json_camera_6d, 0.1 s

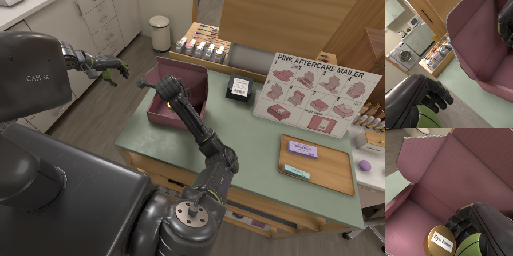R -70 -102 790, -5 55 84, 25 -80 54, 45, tips 14 15 124, 21 78 126, 4 73 125, -12 70 121, -28 72 109. L -297 -198 767, 7 43 90, -66 69 -28, 42, tips 15 -19 124, 21 -76 125, 4 -75 125, -13 -75 122, -27 -78 110. Base. Camera 1580, 5 -55 -83
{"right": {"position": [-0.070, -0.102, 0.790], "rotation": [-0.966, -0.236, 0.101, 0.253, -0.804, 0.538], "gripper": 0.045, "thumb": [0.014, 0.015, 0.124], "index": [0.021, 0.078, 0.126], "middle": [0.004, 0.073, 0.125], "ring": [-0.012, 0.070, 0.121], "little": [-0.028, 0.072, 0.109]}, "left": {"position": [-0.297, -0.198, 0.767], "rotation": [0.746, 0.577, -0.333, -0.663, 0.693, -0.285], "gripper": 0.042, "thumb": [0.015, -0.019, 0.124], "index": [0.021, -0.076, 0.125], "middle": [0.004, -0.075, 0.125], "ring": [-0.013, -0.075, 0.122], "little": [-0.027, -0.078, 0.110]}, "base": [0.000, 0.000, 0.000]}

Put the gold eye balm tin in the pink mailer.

{"right": {"position": [-0.111, -0.119, 0.816], "rotation": [-0.968, -0.238, 0.085, 0.246, -0.805, 0.540], "gripper": 0.030, "thumb": [0.016, 0.029, 0.122], "index": [0.021, 0.066, 0.124], "middle": [0.004, 0.071, 0.124], "ring": [-0.012, 0.069, 0.121], "little": [-0.028, 0.072, 0.109]}, "left": {"position": [-0.296, -0.198, 0.766], "rotation": [0.746, 0.577, -0.334, -0.663, 0.693, -0.284], "gripper": 0.042, "thumb": [0.015, -0.018, 0.124], "index": [0.021, -0.076, 0.125], "middle": [0.004, -0.074, 0.126], "ring": [-0.013, -0.075, 0.122], "little": [-0.027, -0.078, 0.110]}, "base": [0.000, 0.000, 0.000]}
